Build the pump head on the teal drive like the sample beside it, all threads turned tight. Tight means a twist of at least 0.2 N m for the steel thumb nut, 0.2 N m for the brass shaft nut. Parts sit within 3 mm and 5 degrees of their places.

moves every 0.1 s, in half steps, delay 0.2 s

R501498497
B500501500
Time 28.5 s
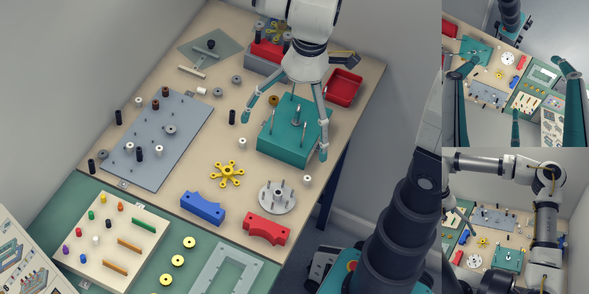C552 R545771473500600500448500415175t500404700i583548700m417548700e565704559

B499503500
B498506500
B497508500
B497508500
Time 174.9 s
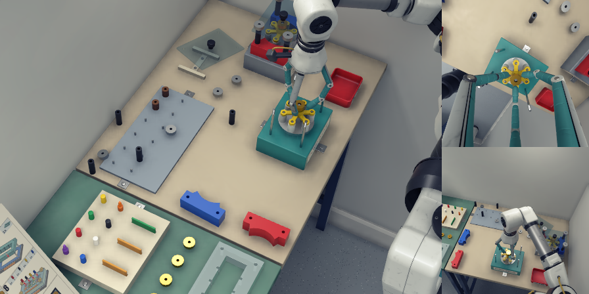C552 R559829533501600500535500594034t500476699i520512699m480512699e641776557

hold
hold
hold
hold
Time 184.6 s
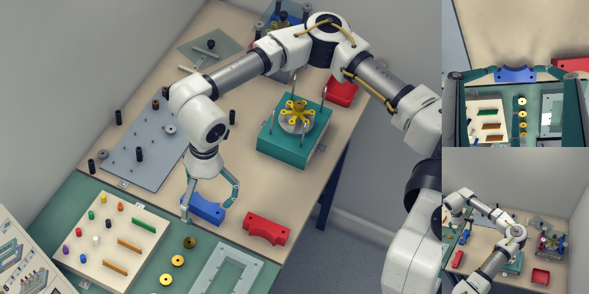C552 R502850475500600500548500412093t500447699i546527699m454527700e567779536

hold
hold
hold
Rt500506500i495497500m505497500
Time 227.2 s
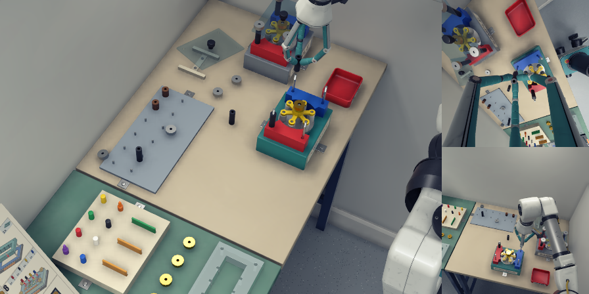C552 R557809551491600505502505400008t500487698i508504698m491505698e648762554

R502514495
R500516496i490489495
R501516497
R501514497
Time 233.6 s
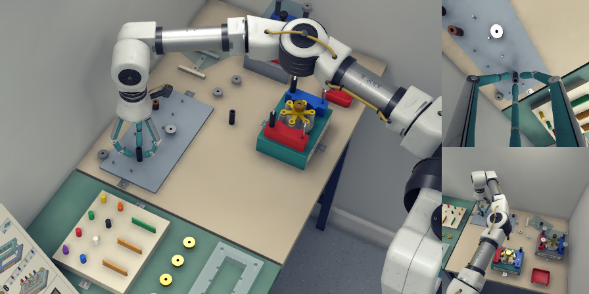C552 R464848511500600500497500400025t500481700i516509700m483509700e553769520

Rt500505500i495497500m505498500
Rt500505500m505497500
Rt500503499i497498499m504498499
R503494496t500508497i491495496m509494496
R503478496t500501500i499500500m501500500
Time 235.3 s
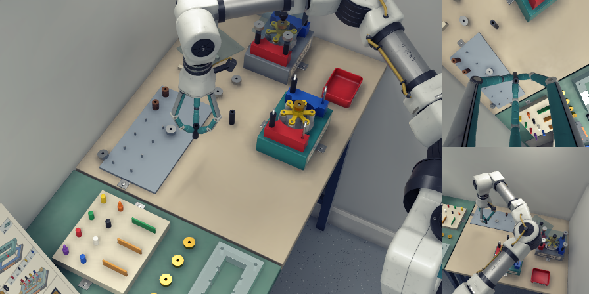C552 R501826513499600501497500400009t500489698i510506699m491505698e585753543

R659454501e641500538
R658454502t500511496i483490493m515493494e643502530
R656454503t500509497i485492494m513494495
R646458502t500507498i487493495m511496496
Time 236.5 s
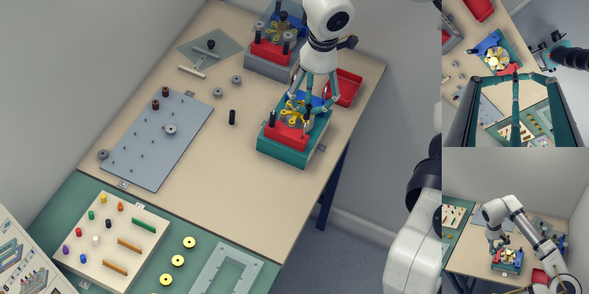C552 R560809515499600500498500400010t500489698i510506699m491506699e637755554

Rt500511496i482490492m515493494
R499502498499500498500t500510497i484491493
R497510499495500496500t500509497i485491494m513494495
R496516500494500494500
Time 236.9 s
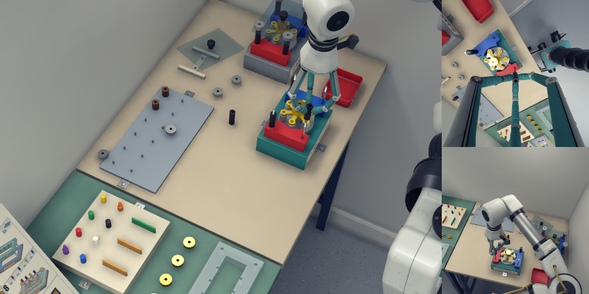C552 R561809514500600500498500400009t500489698i510506699m491505698e637755554

R497520499t500508497m513495495
R498520496i486492494
R500516496m512495496
R500512496i484491493m513494495
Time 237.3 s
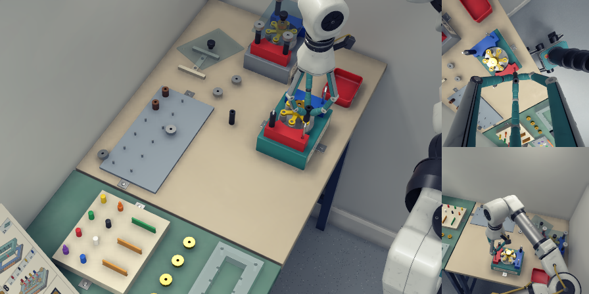C552 R560812515502600498498498400009t500489698i510506699m491505698e636756554

Rt500510497i483490492m514493494
R501502497m515493494
hold
Ri483491493
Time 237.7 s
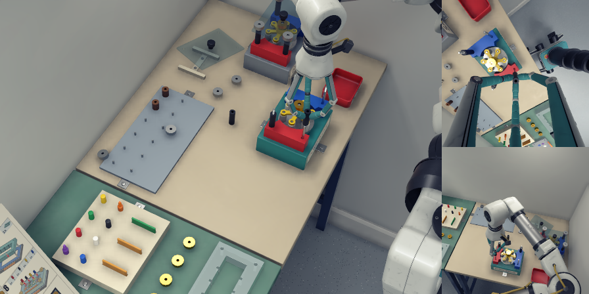C552 R560814515503600497498497400009t500489698i510506699m491506699e636757554

hold
R501502497t500509497i484491493m514494495
R501516497
R501536497t500508497i485492493m513495495
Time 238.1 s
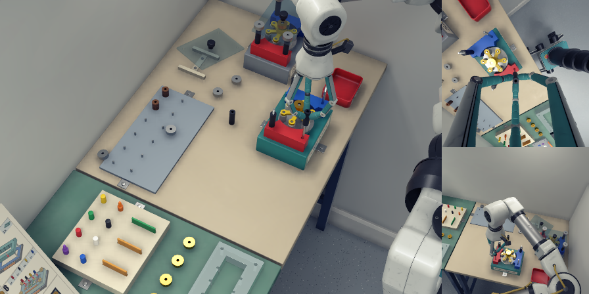C552 R560814515503600497498497400009t500489698i510506699m491505698e636757554

R501554497i485492494e513516502
R501564497e510518502
R501558497t500510497i483490492m515493494e511522503
R502546495t500511496i481489491m516492493e511518503
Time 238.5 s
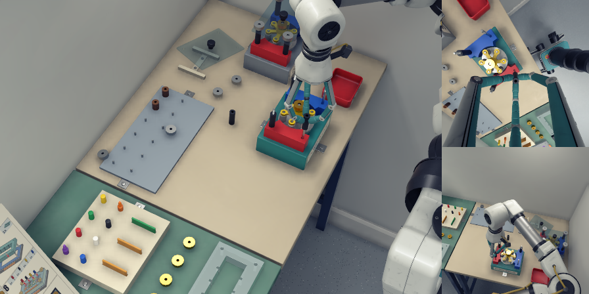C552 R560818515503600497498497400009t500489698i510506699m491506699e637759555

R501528497e508516502
Ri482490492
Ri481489491m517493493
hold
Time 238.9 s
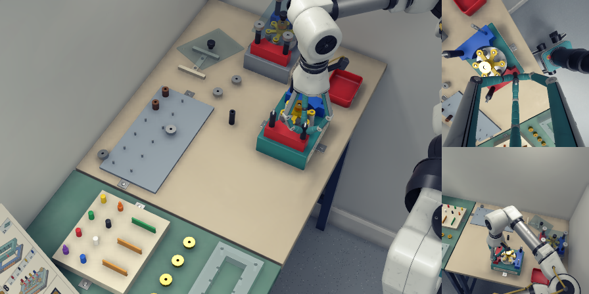C552 R560828515503600497498497400009t500489698i510506699m491505698e637761555

hold
Rt500506498i490494496m509496497
Rt500499500i500500501m500500501
Ri501500500m499500500
Rt500499500i501501500m499501500
Rt500498500i501501499m498501499
Rt500497500i502501500m498502500
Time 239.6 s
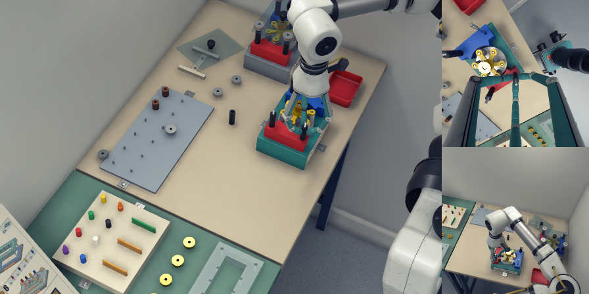C552 R560828515503600497498497400012t500488698i512507699m490506699e637761555

Rt500497500i503502500m497502500
Rt500497500m496502500
Rt500497501m496502501
Ri501501500
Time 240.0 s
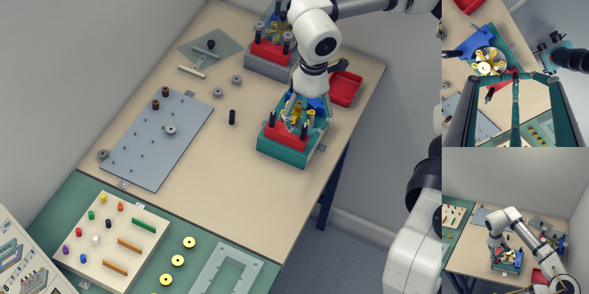C552 R560829515503600497498497400017t500485698i514508699m488507698e637761555

R500486496t500498501m498501501
R500468496i501501500
R492440502
R479412511
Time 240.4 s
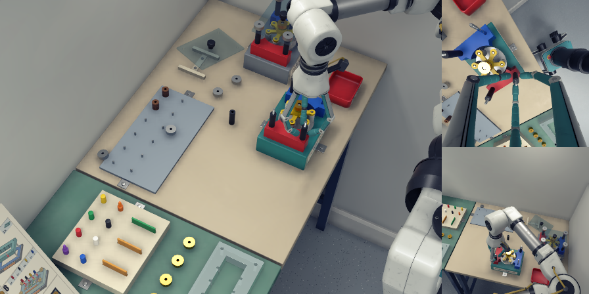C552 R560828515503600497498497400024t500482699i516509699m484509699e637761555

R451416531
R415446557501500502500e447470494
R385484577
R367512591504500503500
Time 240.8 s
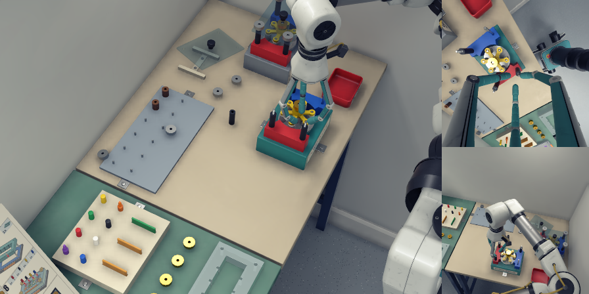C552 R557817517502600497498497400025t500481699i516510699m484510700e635758555

R366536592
R371558589505502504500
R389582577
R416602559505500504500e443534499
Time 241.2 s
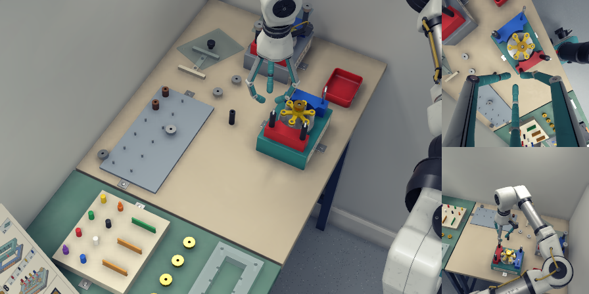C552 R537817531502600498498498400025t500481699i516510699m484510700e621755554

R447604537505500504500
R474590519
R489562506
hold
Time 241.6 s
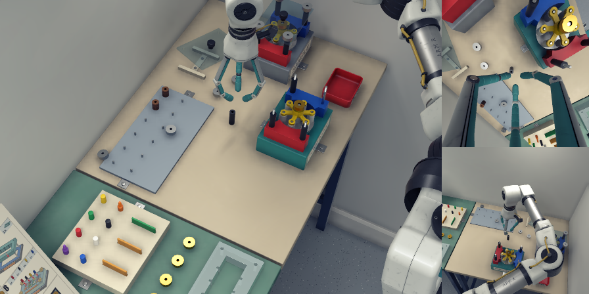C552 R522832542501600499497499400025t500481699i516510699m484510700e609759553

R501514497
R501502497
hold
hold
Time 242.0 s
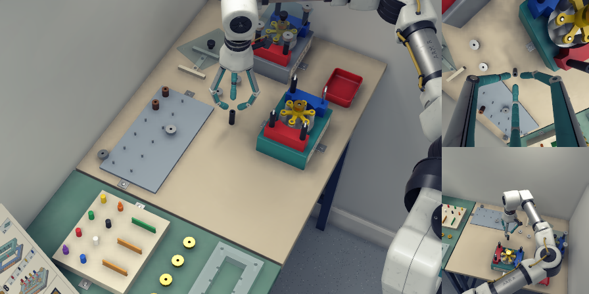C552 R520840543500600500497500400025t500481699i516510699m484510700e609762554

R501518497
R501538497
R501554497
R501554497
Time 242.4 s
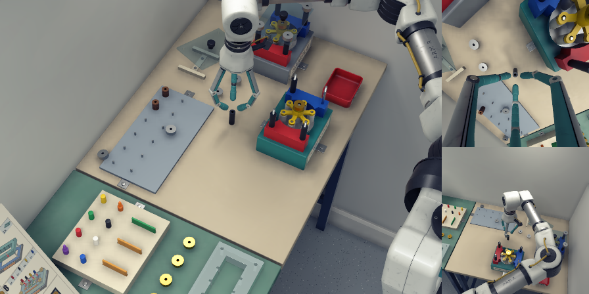C552 R520841543500600500497500400025t500481699i516510699m484510700e609763554

R501538497
hold
hold
hold
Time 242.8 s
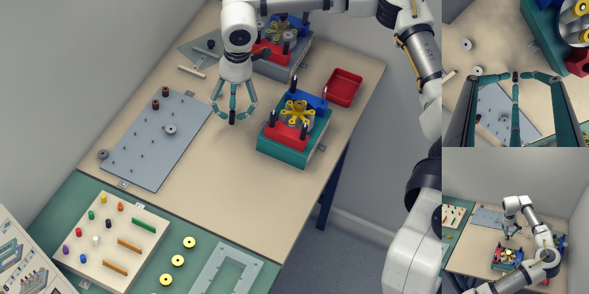C552 R520849543500600500497500400025t500481699i516510699m484510700e608766554

hold
Rt500502500i499499500m502498500
Rt500505500i497498500m504497500
Rm504497500
Rt500504500i497498500m504498500
Ri497498500
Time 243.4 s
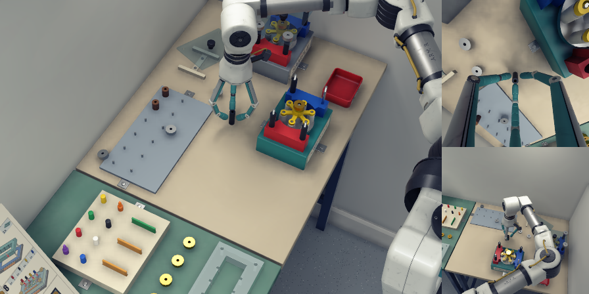C552 R520850543500600500497500400021t500484699i515509699m485508700e608767554

Rt500504499i496497499m505497498
R501494497t500501500i499500500m501500500
R503478496t500503499i497498499m504498499
R508456498t500508497i490494496m510494496
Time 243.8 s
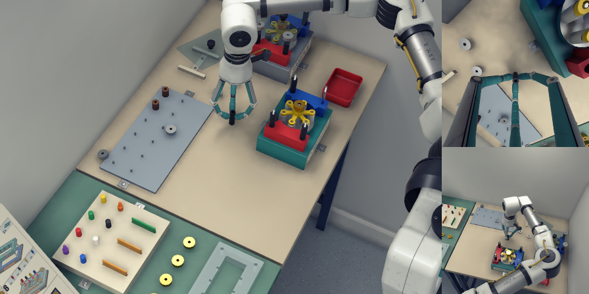C552 R520850543500600500497500400012t500488699i512507699m489506699e608767554

R534434496t500513495i484491493m517490493
R566418496500502500500t500510496i486492494m514492494
R600408496e600474508
R622402496t500510497i485491494
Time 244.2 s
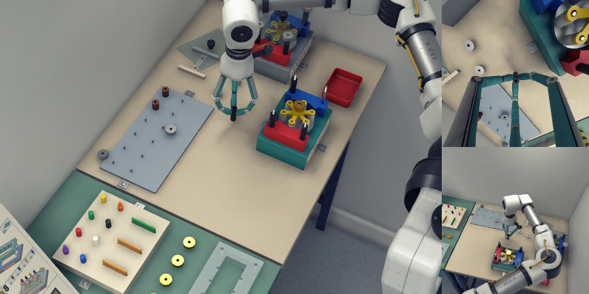C552 R521845543500600500497500400009t500490698i511506698m491505699e610765555

R636400496500504500500t500511496i483490493m515492493
R639402494m516492493
R642402494501504497500
R639402494
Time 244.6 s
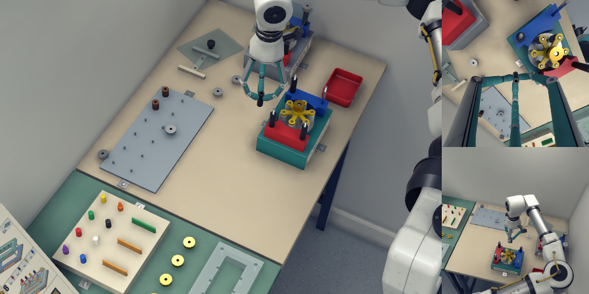C552 R536832543499600500496500400009t500490698i511506698m491505699e628761556

R630408494501504497500
R617418494i482490492
R590450495m516492493
R563480496t500512496
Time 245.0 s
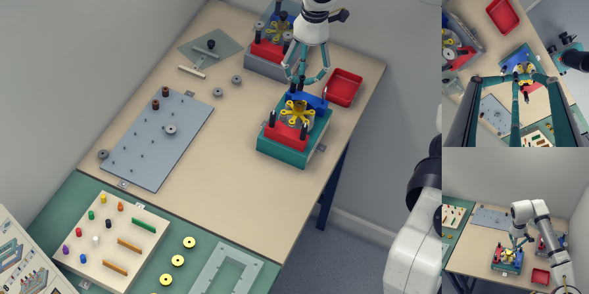C552 R559816543499600501494501400008t500490698i511506698m492505698e648763554

R534498496m517492493
R516502496
R505500497499500498500
hold
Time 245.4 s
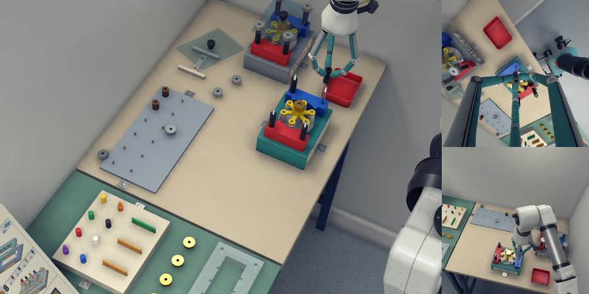C552 R574809542499600501493501400008t500490698i511506698m492505698e657766552

Rt500511496i483490493m516493493
hold
R500498496499500498500
R497500499496500497500
